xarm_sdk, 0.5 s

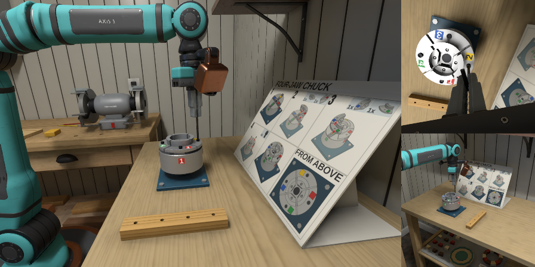R 646 -19 1038, 1 -1 -100, 85 52 0, 5. Camera 646 -569 1134, 2 96 -28, 100 -3 -4
arm.set_servo_cartesian([646.4, -19.3, 1038.3, 179.9, 0.5, 121.2])
arm.set_gripper_position(35)

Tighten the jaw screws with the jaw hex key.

arm.set_servo_cartesian([648.8, -18.9, 1037.2, 179.8, 0.3, 96.6])
arm.set_gripper_position(14)
